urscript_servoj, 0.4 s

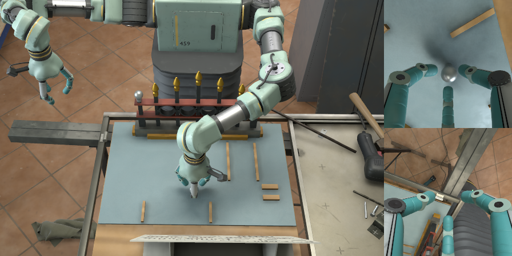R joints 133 73 -108 110 -122 136 -8, 377 -423 245, 0 0 -100, -99 10 0, 46, tips 0 -31 147, 27 16 147, -27 16 147. L joints 98 6 -106 67 -105 94 32, 575 3 65, 0 0 -100, 100 3 0, 38, tips 0 27 146, 23 -14 147, -24 -14 147. Torso joints 385. Base. Camera 1276 20 1186, -64 -2 -77, -4 100 0
servoj([2.3155, 1.2765, -1.8919, 1.9113, -2.1312, 2.3742, -0.1397]) # right
rq_move(172) # right
set_thumb([0.000, -0.031, 0.147]) # right
set_index([0.027, 0.016, 0.147]) # right
set_middle([-0.027, 0.016, 0.147]) # right
servoj([1.7057, 0.1041, -1.8532, 1.1738, -1.8302, 1.6412, 0.5652]) # left
rq_move(186) # left
set_thumb([0.000, 0.027, 0.146]) # left
set_index([0.023, -0.014, 0.147]) # left
set_middle([-0.024, -0.014, 0.147]) # left
set_torso([0.385])
set_base([0.000, 0.000, 0.0000])

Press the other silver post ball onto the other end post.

servoj([1.6912, 0.1042, -1.8560, 1.1740, -1.8368, 1.6272, 0.5734]) # left
rq_move(209) # left
set_thumb([0.000, 0.020, 0.146]) # left
set_index([0.017, -0.009, 0.147]) # left
set_middle([-0.017, -0.009, 0.147]) # left
set_base([0.000, 0.000, -0.0004])
